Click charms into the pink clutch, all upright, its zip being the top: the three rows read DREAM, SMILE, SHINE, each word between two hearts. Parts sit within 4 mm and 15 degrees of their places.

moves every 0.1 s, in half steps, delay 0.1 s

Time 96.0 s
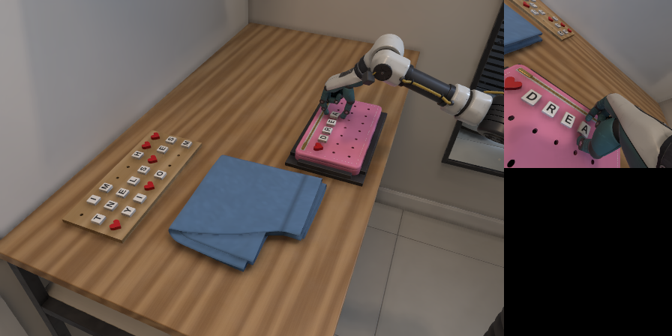C541 R557665499501600500409501542019t515523624i515570625m507544570r490540561l479539557e645637449

R523474492500500503500r500500502
R535486489m500500502r500500502l500500501
R535496489m500500502r500500502
R523500489m500500502r500500502
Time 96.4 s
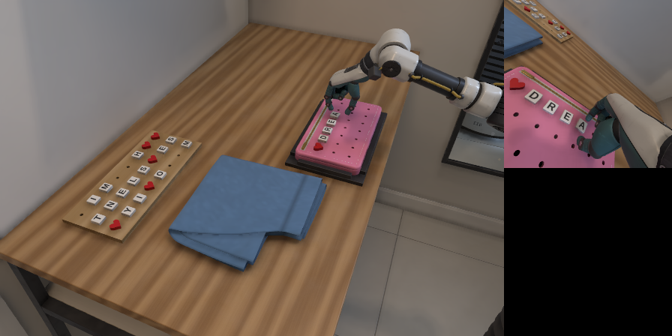C541 R560661498500600500409499542019t515523624i515570625m507544572r490540564l479539559e652633452

R510500493m500500502
hold
hold
R502510497
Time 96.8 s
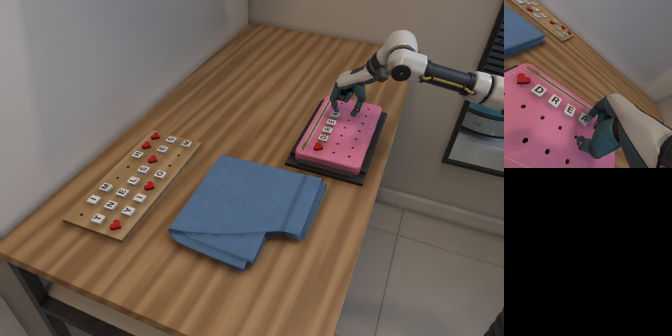C541 R563662497499600500409499542019t515523624i515570625m507543574r490540566l479539559e658629454

R502524497
R502532497
R504534498
R504534498i500501501
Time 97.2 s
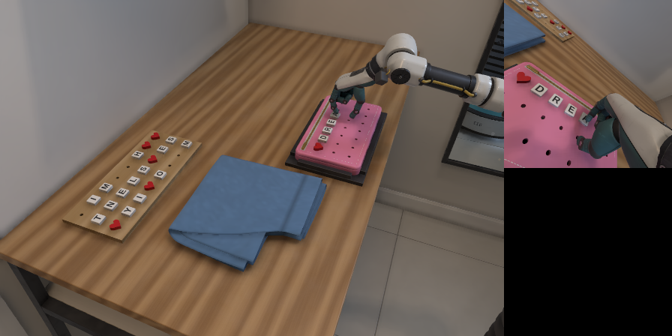C541 R563664497497600501409497542018t515523624i515569624m507543574r490540566l479539559e658630454

Ri500502502
hold
hold
Ri500504503
R505516496496500492500i500505503
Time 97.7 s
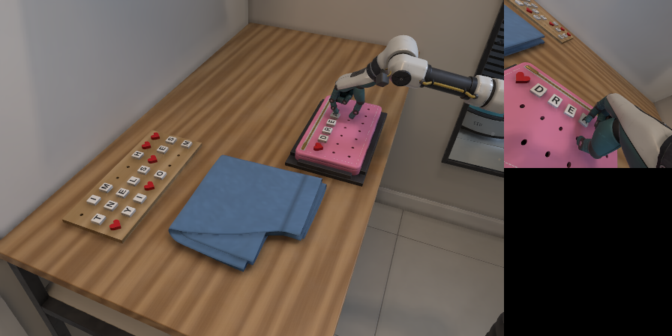C541 R562664498496600502409495542017t515523624i515567624m507543574r490540566l479539559e658630454

R505484496
R496464499498502493500i500506501
R476452502500506497500
R456456502500510500500i500499499
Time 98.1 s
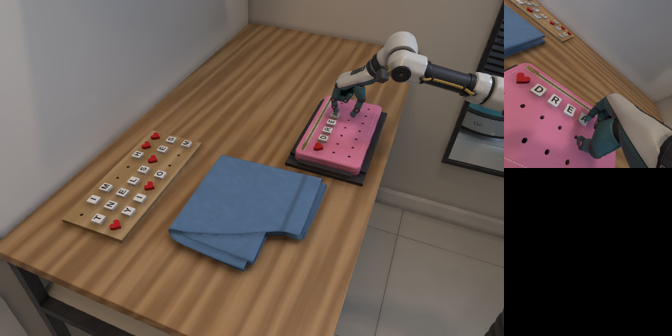C541 R562661498498600500409498542019t515523624i515572627m507543574r490540566l479539559e657629454

R435468504500516500500
R420480508501520498500i500498499
R412490508501520498500i500499499
R421496506501518498500
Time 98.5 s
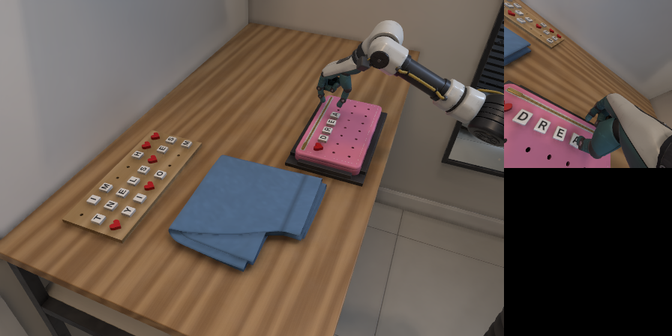C541 R549655500499600500415499552019t515523624i515570626m507543574r490540566l479539559e627636442

R439496505503514500500
R464496506503510500500
R486496502
hold
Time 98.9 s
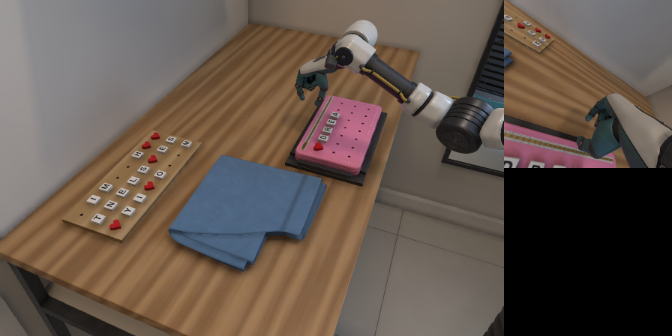C541 R538655501499600500419500559019t515523624i515570625m507543574r490540566l479539559e615632437

hold
hold
hold
B502500501
B508498506
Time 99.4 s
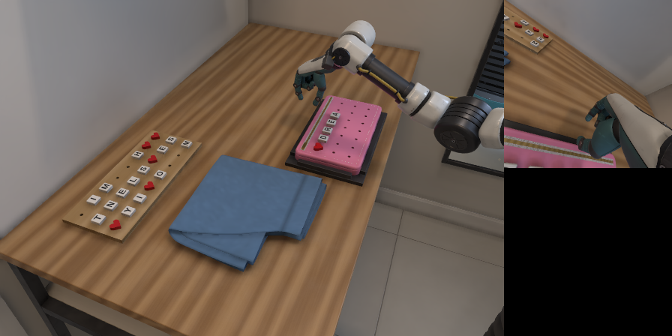C541 R537655501499600501420499559019t515523624i515570625m507543574r490540566l479539559e614632436

B516496513
B525495520
B533494526
B539493531
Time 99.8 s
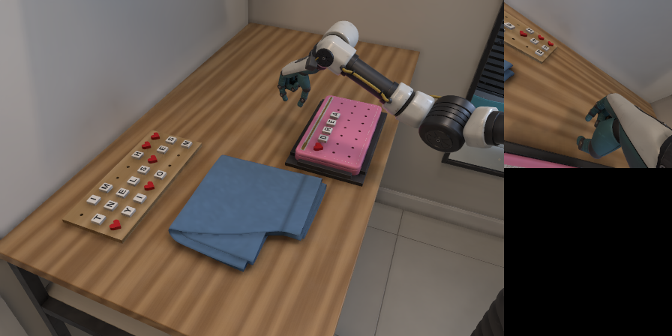C541 R519655497499600500417499555019t515523624i515570625m507543574r490540566l479539559e598632436

B542492534
B544492535
B544492535
B542492534
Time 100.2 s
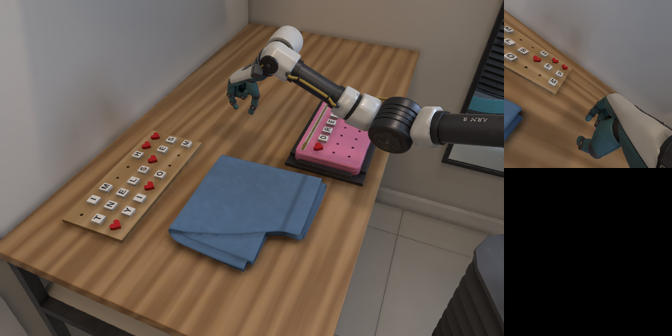C541 R488655489499600500412499547019t515523624i515570625m507543574r490540566l479539559e577632435

B538493531
B533494527
B526495521
B518496515
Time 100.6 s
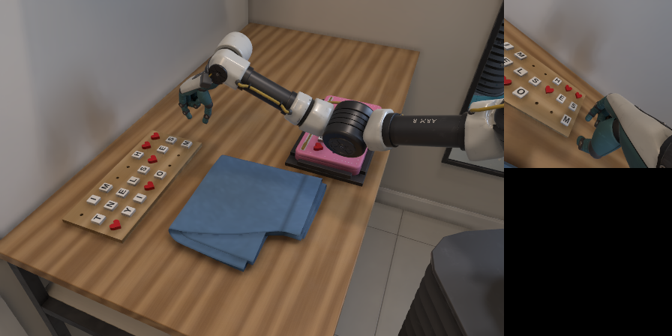C541 R459655477499600500408499539019t515523624i515570625m507543574r490540566l479539559e552632432

B509498508
hold
hold
hold
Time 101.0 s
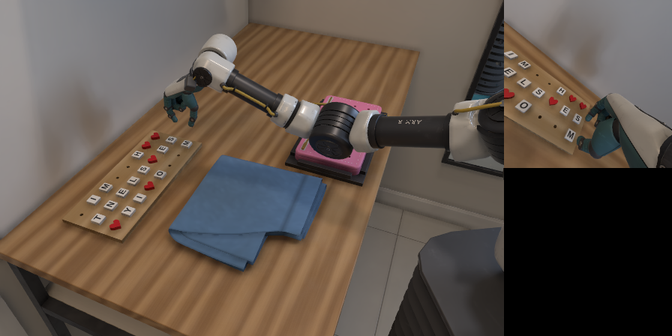C541 R454655474499600500407499537019t515523624i515570625m507543574r490540566l479539559e545632431

hold
hold
hold
hold
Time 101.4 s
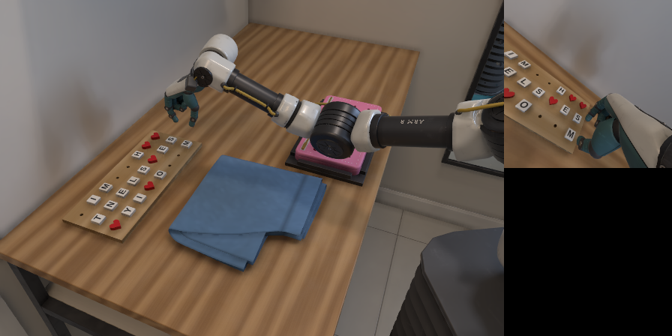C541 R453655474499600500407499537019t515523624i515570625m507543574r490540566l479539559e544632430

R504494498
hold
hold
R502500497
R504516498
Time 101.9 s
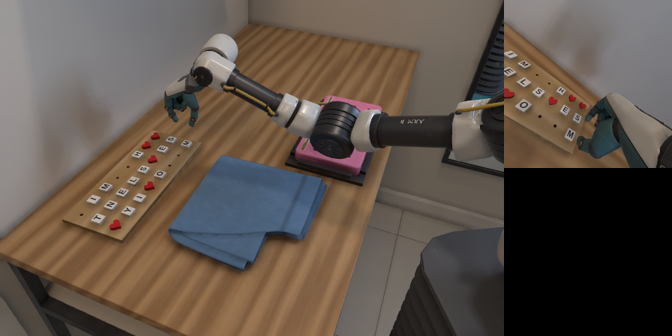C541 R454655474499600500407499537019t515523624i515570625m507543574r490540566l479539559e544632430

R504534498
R503544500
R503546500
R504546498
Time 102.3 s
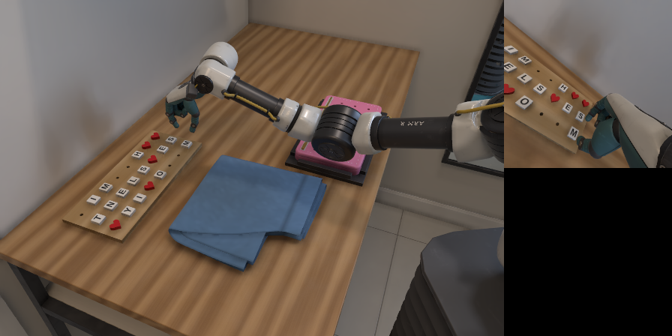C541 R454661474499600500407499537019t515523624i515570625m507543574r490540566l479539559e545634430

R505546496
R502538497
R502528497
R502516497
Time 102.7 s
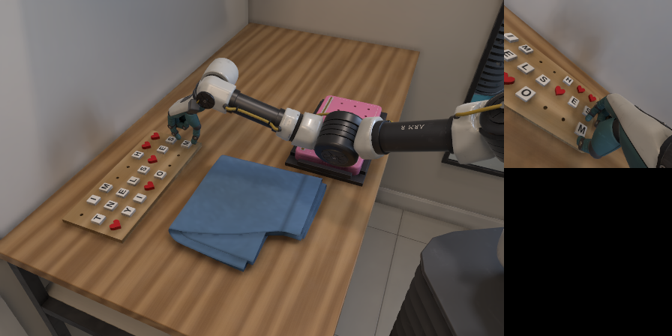C541 R454671475499600500407499537019t515523624i515570625m507543574r490540566l479539559e547637429

R504506498
hold
R503500500
Rt499501500
